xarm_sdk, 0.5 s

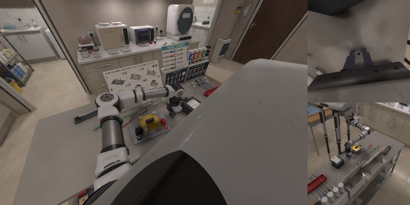R 482 -470 15, 0 0 -100, -95 30 0, 24. Base. Camera 230 -56 591, 53 -49 -69, -68 -73 0
arm.set_servo_cartesian([481.8, -469.8, 14.8, -179.8, 0.2, -107.3])
arm.set_gripper_position(183)
base.move(0.0, 0.0, 0.0)

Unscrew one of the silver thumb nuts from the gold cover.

arm.set_servo_cartesian([481.8, -469.8, 16.7, -179.9, 0.2, -107.8])
arm.set_gripper_position(276)
base.move(0.1, 0.1, 0.0)
